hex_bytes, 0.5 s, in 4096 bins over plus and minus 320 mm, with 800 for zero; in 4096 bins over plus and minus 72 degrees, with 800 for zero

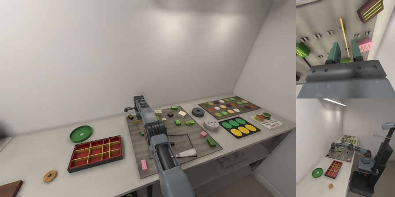R -79 616 724, -6 98 18, -31 -19 93, 32. Base. Head -18 31. Camera 691, 0 51 86, 100 0 0

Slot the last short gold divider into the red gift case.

7E380C821800800800A9E800800800800800
